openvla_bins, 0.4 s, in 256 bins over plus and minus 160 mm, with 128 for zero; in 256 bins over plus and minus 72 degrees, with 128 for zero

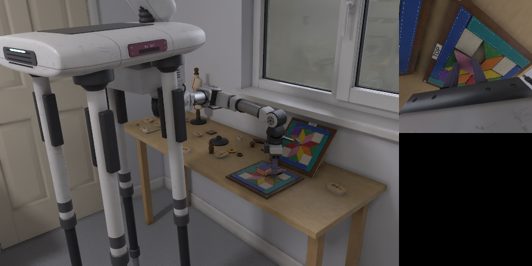R 314 151 1502, 4 93 36, -12 36 -92, 30. Base. Camera 741, -4 -93 -36

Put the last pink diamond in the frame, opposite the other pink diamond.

128 135 131 128 127 128 63 128 128 128
